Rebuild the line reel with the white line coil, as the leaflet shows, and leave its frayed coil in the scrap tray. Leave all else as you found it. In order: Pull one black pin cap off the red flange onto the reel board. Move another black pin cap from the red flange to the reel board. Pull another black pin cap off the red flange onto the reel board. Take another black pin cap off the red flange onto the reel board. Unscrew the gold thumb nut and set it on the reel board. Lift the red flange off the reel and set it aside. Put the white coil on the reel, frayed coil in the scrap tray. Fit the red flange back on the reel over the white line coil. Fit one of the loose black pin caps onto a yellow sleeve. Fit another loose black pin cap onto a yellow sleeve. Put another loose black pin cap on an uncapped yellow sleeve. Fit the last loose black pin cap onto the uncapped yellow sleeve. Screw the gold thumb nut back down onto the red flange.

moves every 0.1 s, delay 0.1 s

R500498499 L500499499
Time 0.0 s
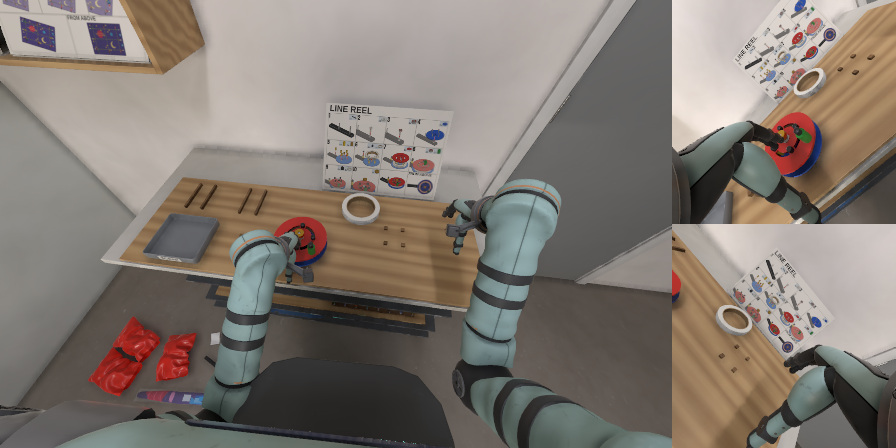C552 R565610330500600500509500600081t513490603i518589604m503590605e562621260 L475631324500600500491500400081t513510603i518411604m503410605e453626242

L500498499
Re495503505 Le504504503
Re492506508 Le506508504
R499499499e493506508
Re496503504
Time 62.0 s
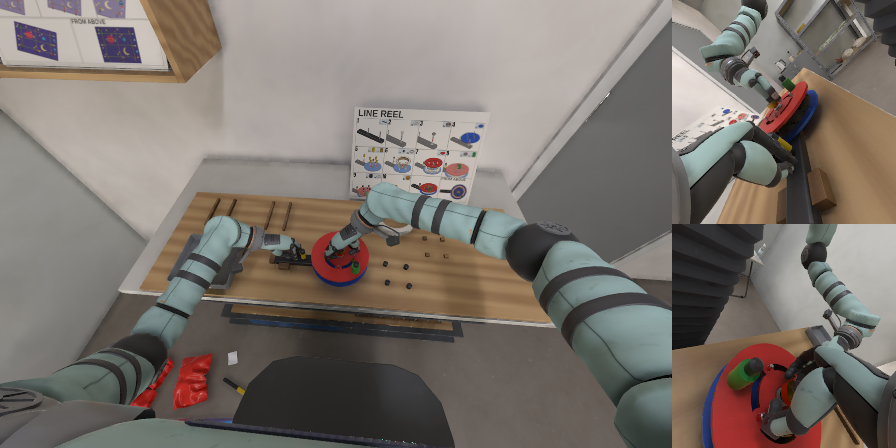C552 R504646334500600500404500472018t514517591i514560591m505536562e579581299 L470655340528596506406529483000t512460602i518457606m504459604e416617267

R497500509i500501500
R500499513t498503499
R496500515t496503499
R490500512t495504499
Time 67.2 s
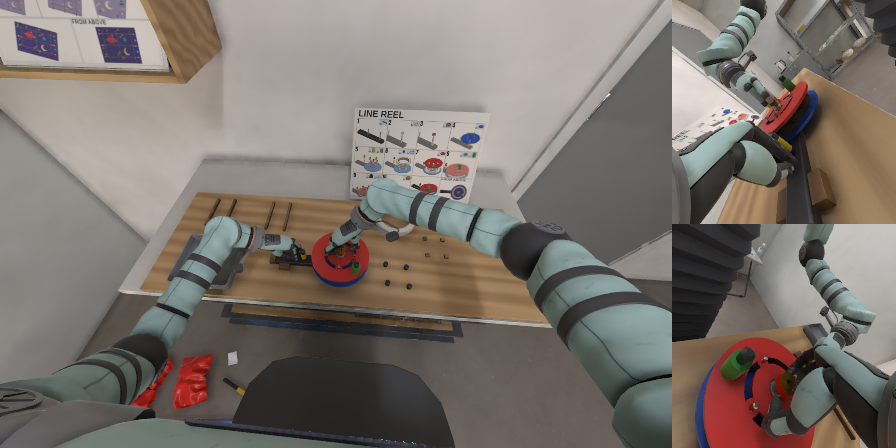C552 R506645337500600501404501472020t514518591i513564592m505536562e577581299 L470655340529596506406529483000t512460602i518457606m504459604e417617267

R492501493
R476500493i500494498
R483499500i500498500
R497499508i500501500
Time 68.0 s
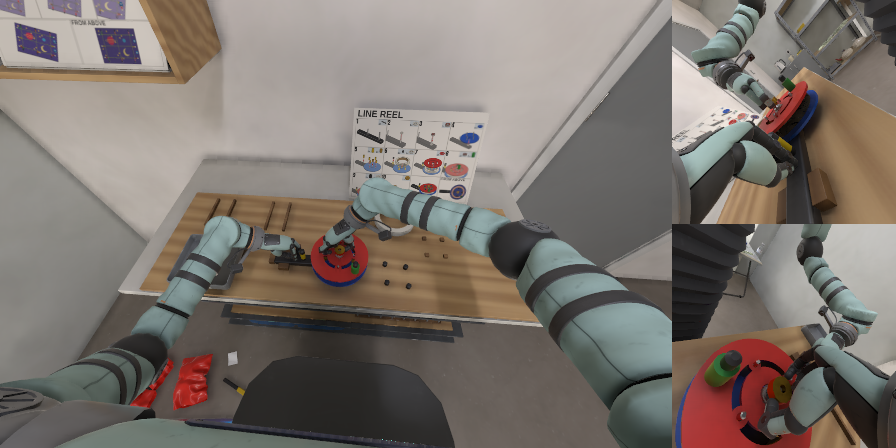C552 R501646339500600500404500472020t516516592i514560591m505536562e572581300 L470655340528596506406529483000t512460602i518458606m504459604e416617267

R506499509t497504498
R524499508t499504498
R517499501t501500500
R502500494t502499501
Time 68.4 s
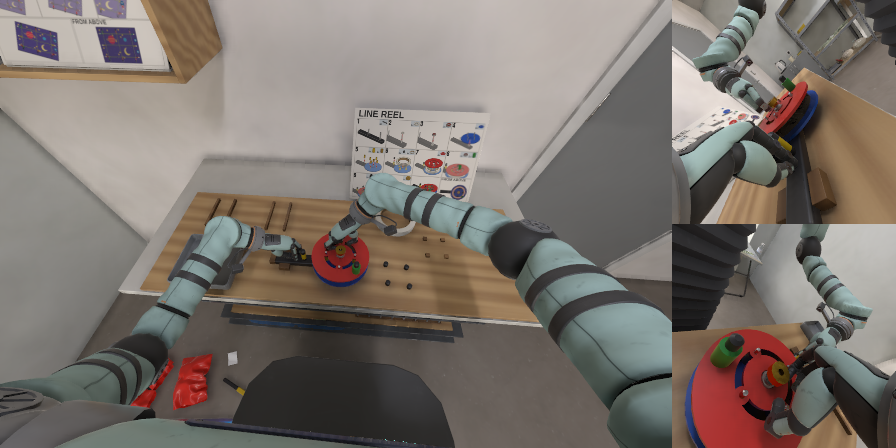C552 R506645342500600500404500472017t512520589i514562592m505536562e573581300 L470655340529596506406529483000t512460602i518457606m504459604e417617267

R500501490t502498501i500498500
R503500487
R508500489i500497499e515498498
R509500493i501495499
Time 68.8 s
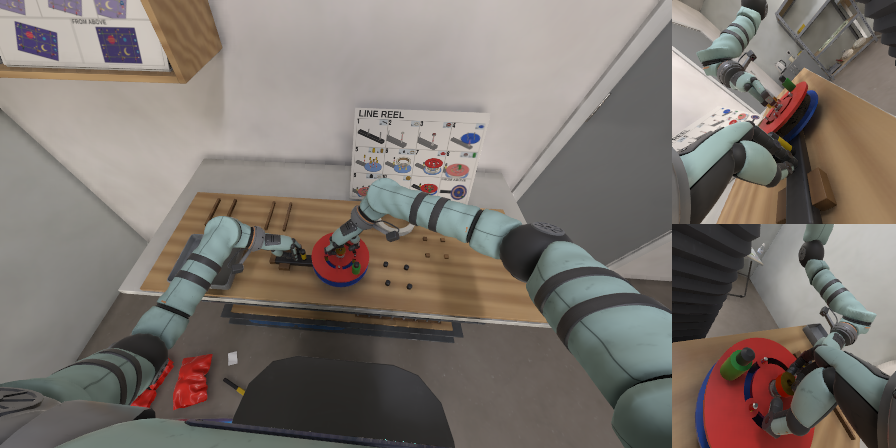C552 R506645337500600500404500472019t514518590i513564592m505536562e577582299 L470655340529596506406529483000t512460602i518457606m504459604e417617267

R493500493
R476500493i501493498
R482500500i500498499
R497499508i500501500
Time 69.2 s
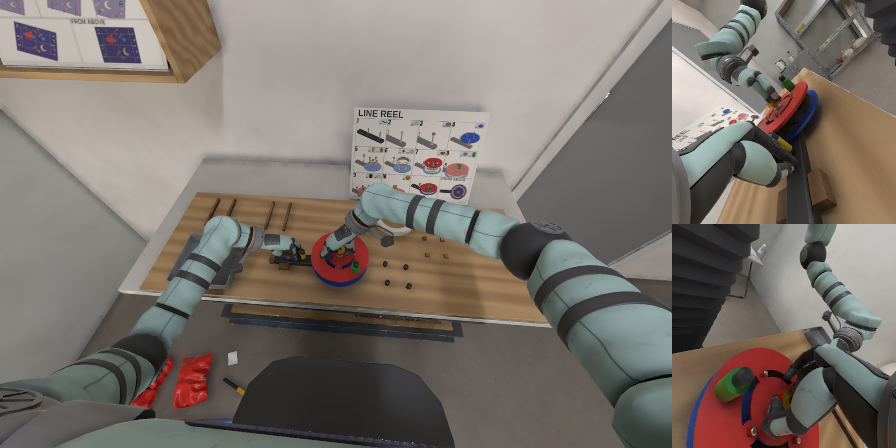C552 R501645334501600500404501472019t515516591i514559591m505536562e577581299 L470655340528596506406529483000t512460602i518457606m504459604e416617267

R499499513
R496500515t496503500i500502501
R490500512t495503499
R489500509t495504498
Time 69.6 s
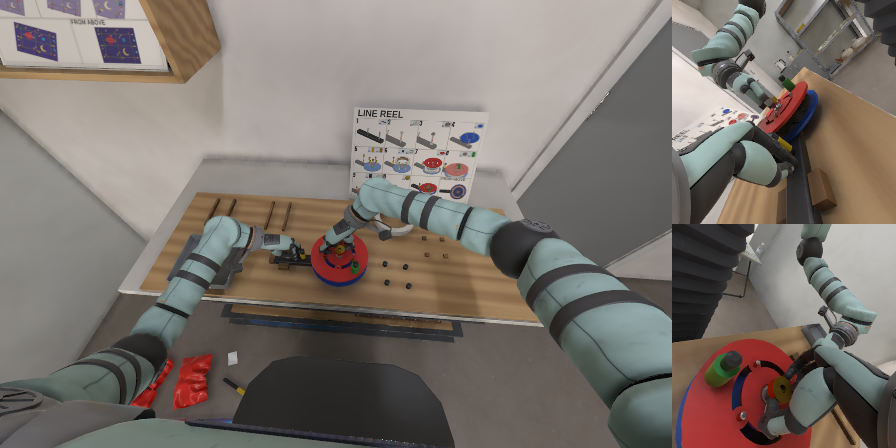C552 R501645339500600500404500472020t516516592i514560591m505536562e573581300 L470655340528596506406529483000t512460602i518458606m504459604e416617267

R505500509t497504498
R523499509t499504499
R518499502t501501500
R503500493t502499501
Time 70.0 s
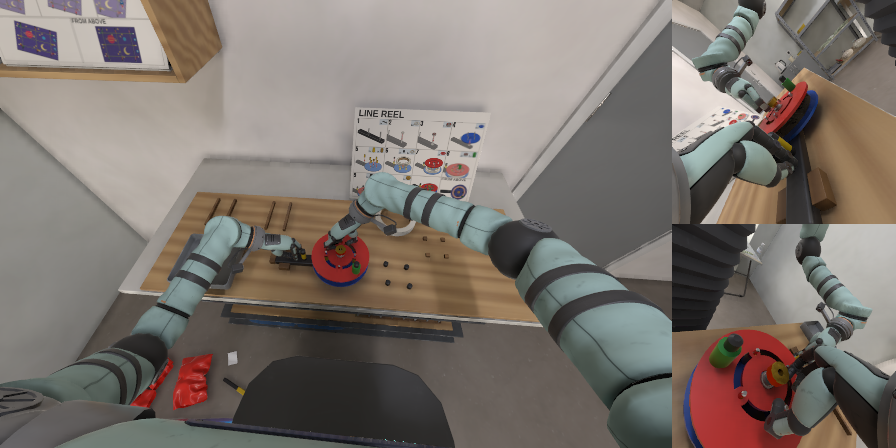C552 R506645342500600500404500472017t512520590i514562592m505536562e573581300 L470655340529596506406529483000t512460602i518457606m504459604e417617267

R500500489i500498499
R503500488
R508500490i501496499e514498498
R508500492e512497498
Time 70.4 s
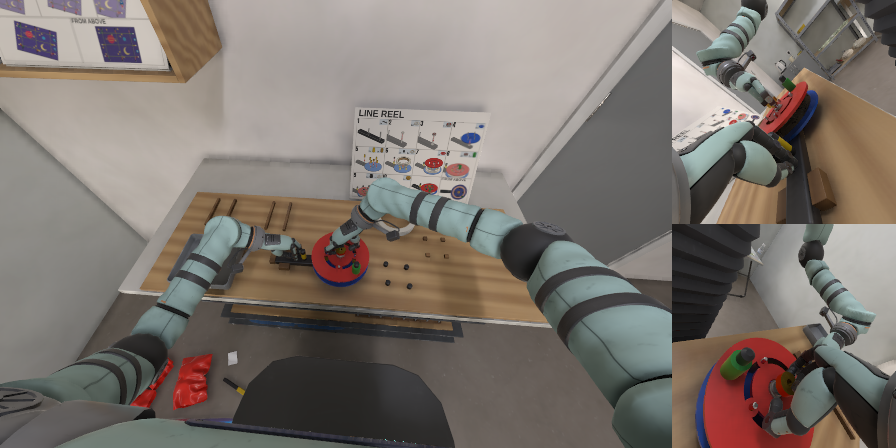C552 R506645337500600500404500472019t514518591i513564592m505536562e578582299 L470655340529596506406529483000t512460602i518457606m504459604e417617267

R493500493i501494499e499499500
R476500493i500494498
R482500500i500498499
R497499509i500501500
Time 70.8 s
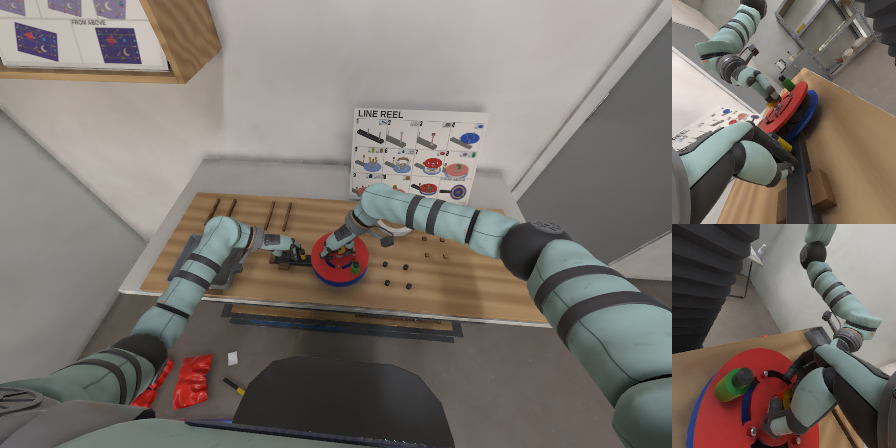C552 R501645334501600500404501472019t515516591i514559591m505536562e577581299 L470655340528596506406529483000t512460602i518457606m504459604e416617267

R500499513t498503499
R496500515t496503499i500502501
R490500512t495503498
R489499509t495504498
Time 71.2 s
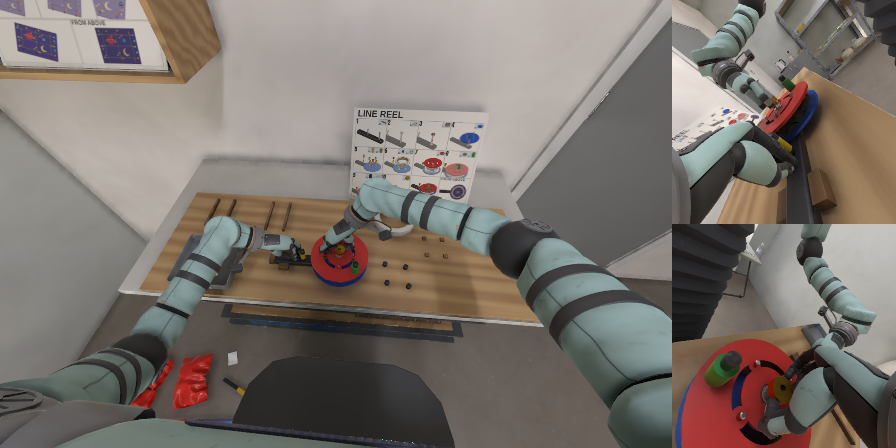C552 R501645339500600500404500472020t516516592i514560591m505536562e573581300 L470655340528596506406529483000t512460602i518458606m504459604e416617267

R505499509t497504498
R523499509
R518500502t501500500
R503500493t502499501
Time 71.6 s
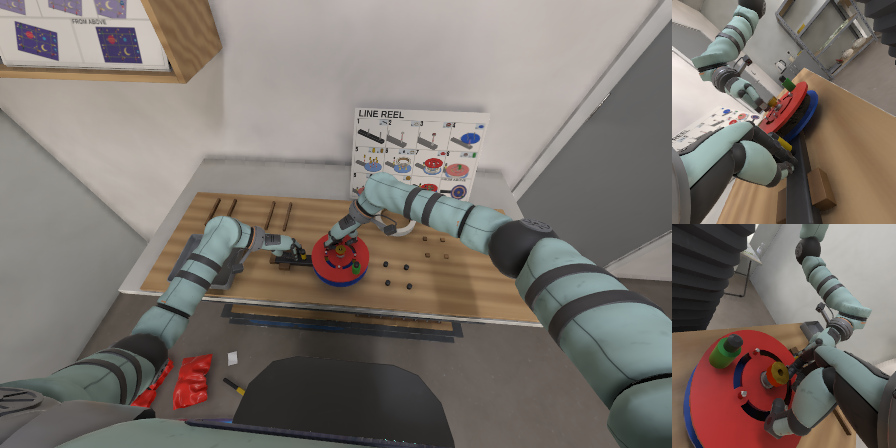C552 R506645342500600500404500472017t512519590i514562592m505536562e573581300 L470655340529596506406529483000t512460602i518457606m504459604e417617267

R500500489
R503500488i500497499
R508500490i501496499
R508500492
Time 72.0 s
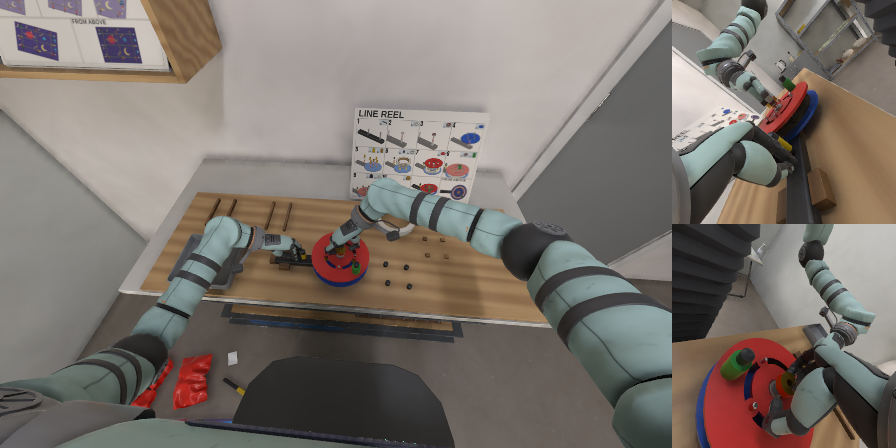C552 R506645337500600500404500472019t514518591i513564592m505536562e578581299 L470655340529596506406529483000t512460602i518457606m504459604e417617267

R492500493i501494499e499498502
R476500494i500495498
R482500501i500499500 Li499508497
R497499509i500502500
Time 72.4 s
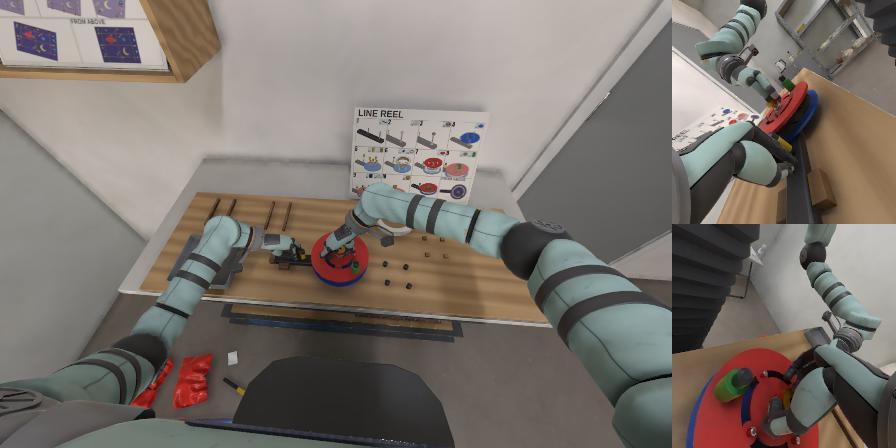C552 R501645334501600500404501472018t515517591i514558591m505536562e577581299 L470655340528596506406529483000t512460602i518457606m504459604e416617267

R500499513
R496500515t495502499
R491500514t493503498
R488499509t493504498
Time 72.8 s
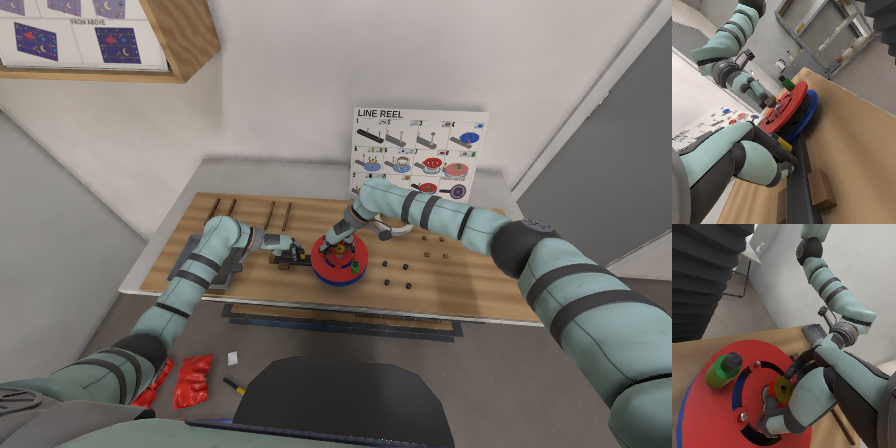C552 R501645339500600500404500472021t518515592i514561591m505536562e573581300 L470655340528596506406529483000t512460602i519458606m504459603e416617268

R497499505t494505497
R509499502
R510499501
R505500501t502499501
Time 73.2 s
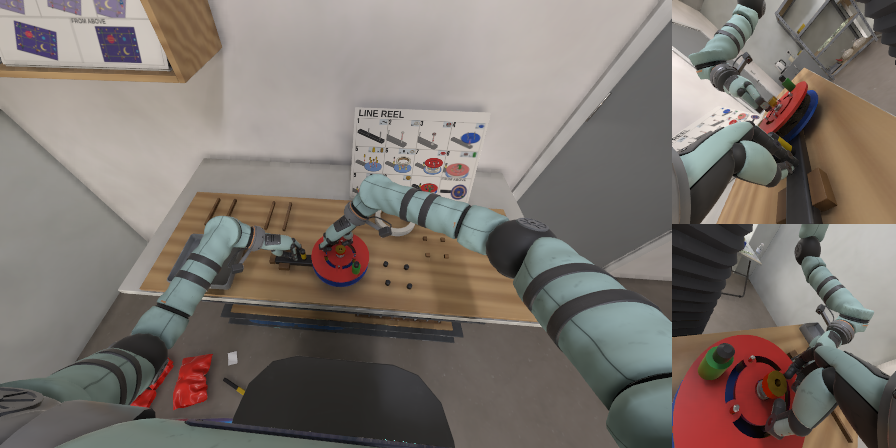C552 R502645340500600500404500472016t511520589i514561591m505536562e572581300 L470655340528596506406529483000t512460602i519458606m504459603e417617267

Rt503498501
Rt503498501
R501499502
R507499505
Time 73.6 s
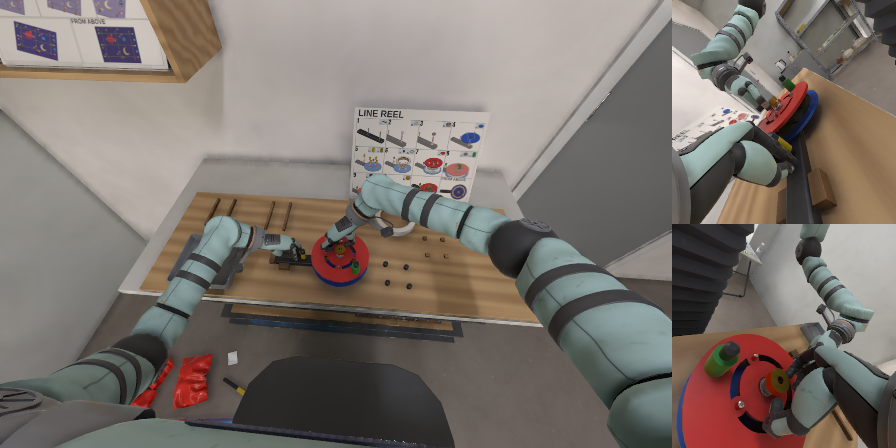C552 R503645340500600500404500472018t513518590i514561591m505536562e573581300 L470655340528596506406529483000t512460602i519458606m504459603e416617267

R512500508
R507500502
R499500493
R499500489i500497500
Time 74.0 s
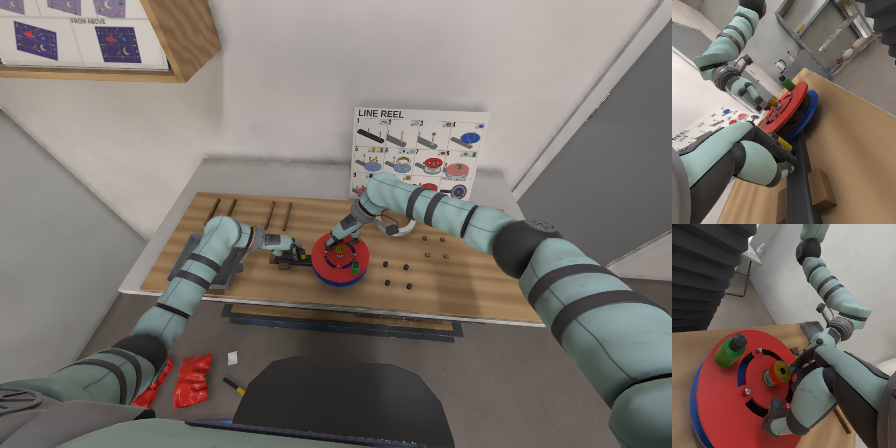C552 R506645341500600500404500472019t514518590i513563592m505536562e574581300 L470655340528596506406529483000t512460602i519458606m504459603e416617267

R503500487
R509500489i500496499
R510500493499502500500i501494499
R498500502499515500500e510496499
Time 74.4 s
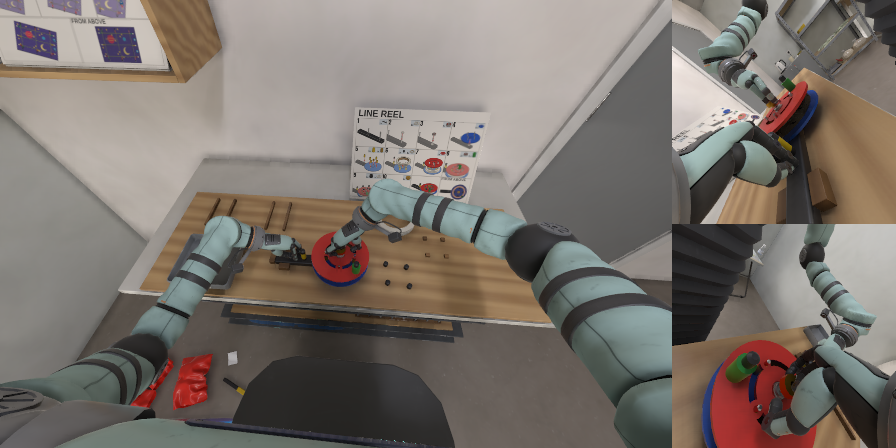C552 R507645336500600500404500473021t514518590i513565592m505536562e579581299 L470655340529596506406529483000t512460602i519458606m504459603e417617267

R487501508500527500500i501491498
R489500508500520501500
R496499504500507501500i500495498
R499500501i500498499
